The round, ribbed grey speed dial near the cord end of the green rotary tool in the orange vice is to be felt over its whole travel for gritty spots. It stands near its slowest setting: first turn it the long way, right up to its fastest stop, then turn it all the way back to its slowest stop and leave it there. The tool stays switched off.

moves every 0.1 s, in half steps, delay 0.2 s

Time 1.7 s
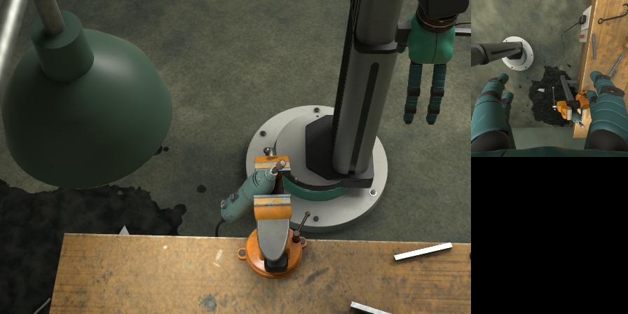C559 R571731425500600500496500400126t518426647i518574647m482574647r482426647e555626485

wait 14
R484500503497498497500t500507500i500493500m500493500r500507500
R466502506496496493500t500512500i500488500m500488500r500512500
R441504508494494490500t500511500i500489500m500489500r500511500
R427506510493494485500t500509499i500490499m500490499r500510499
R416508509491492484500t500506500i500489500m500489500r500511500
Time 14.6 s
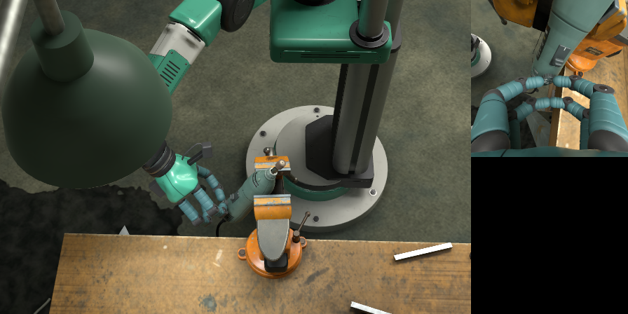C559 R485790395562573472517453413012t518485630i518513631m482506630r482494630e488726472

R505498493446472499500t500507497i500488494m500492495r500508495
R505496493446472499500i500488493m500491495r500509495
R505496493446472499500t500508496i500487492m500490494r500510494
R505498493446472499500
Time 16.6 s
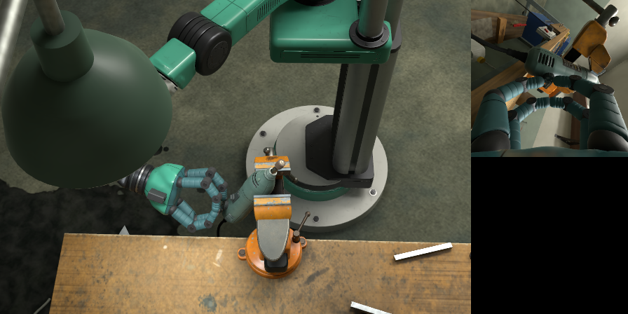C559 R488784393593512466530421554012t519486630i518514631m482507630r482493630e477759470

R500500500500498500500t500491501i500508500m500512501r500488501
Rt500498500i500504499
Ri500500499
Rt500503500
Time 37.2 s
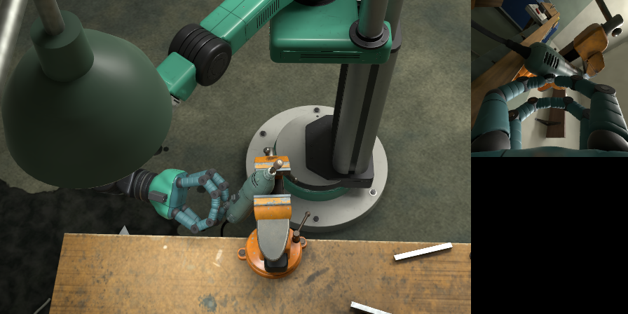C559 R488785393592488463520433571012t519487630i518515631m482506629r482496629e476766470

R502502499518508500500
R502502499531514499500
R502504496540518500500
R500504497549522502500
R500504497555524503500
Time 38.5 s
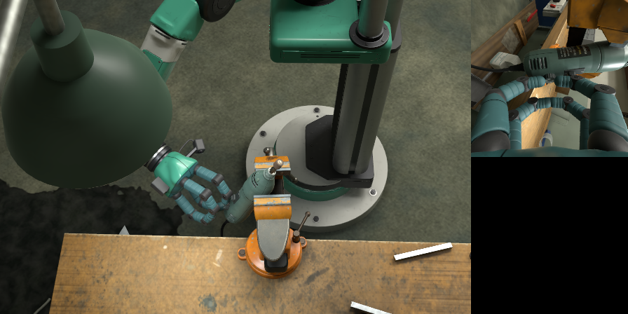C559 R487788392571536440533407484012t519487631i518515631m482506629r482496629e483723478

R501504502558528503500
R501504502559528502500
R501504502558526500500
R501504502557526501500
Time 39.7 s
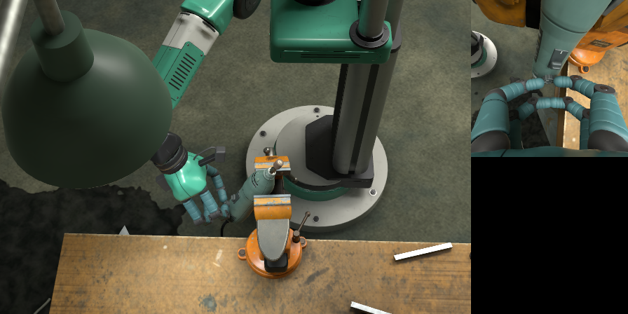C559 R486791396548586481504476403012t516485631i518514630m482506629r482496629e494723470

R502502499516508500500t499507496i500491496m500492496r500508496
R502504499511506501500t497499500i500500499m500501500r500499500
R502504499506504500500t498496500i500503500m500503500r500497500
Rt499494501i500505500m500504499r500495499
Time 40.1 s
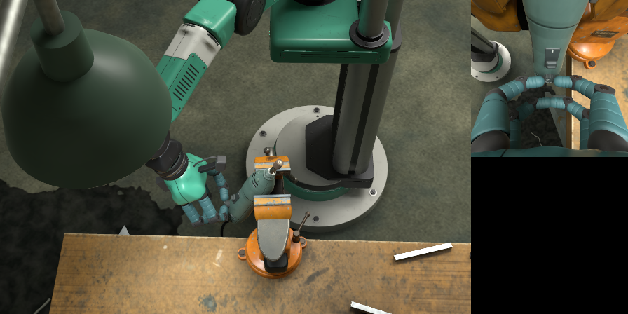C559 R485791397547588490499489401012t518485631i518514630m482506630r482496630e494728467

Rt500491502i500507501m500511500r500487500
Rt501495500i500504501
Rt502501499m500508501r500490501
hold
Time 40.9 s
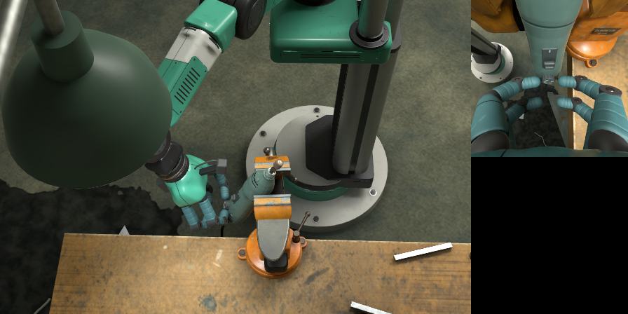C559 R485792396546588491498491400024t518480631i518520631m482519630r482481630e494728467

R465478512488496489500
R459470517484494487500
R454464521484492485500
R453460525481492484500
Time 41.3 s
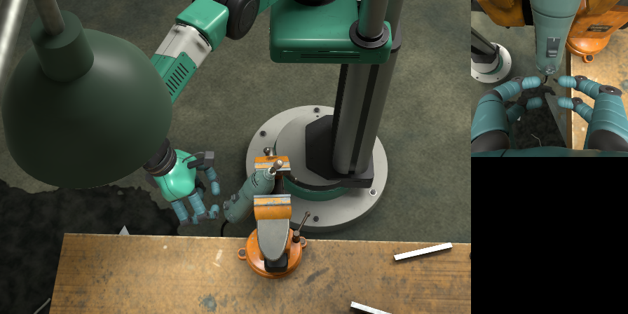C559 R480787398551585486499485401024t518480631i518520631m482520630r482480630e488731470

R458462525484492485500
R467466523485494486500
R477476517489496491500
R486484512493498495500
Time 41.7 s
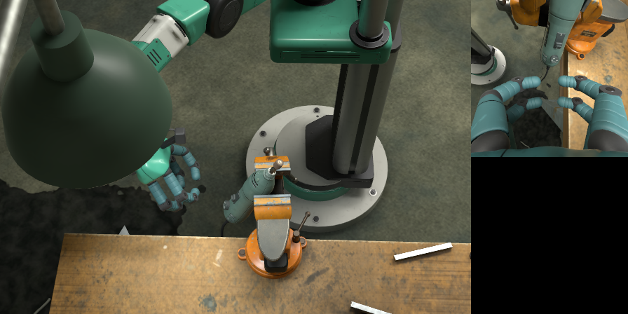C559 R471780403560577480502473404024t518480631i518520631m482520630r482480630e481735474

R495492507
hold
hold
hold
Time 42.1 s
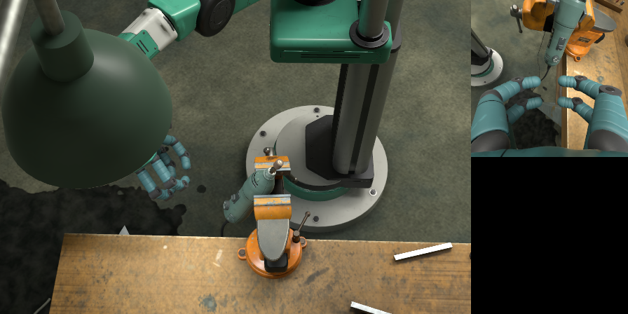C559 R469777404563575478503469405024t518480631i518520631m482520630r482480630e479734475

hold
hold
hold
hold
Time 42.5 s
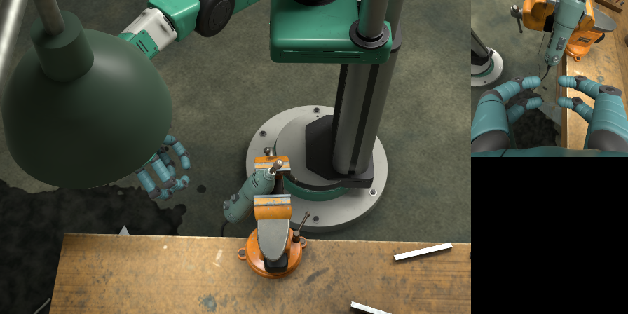C559 R469777404563575478503470405024t518480631i518520631m482520630r482480630e479734475

hold
hold
hold
hold
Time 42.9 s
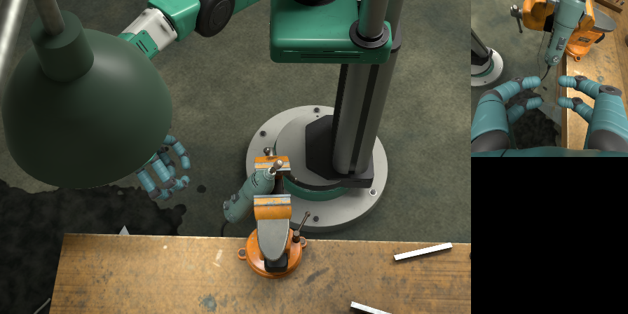C559 R469777404563575478503470405024t518480631i518520631m482520630r482480630e479734475

done
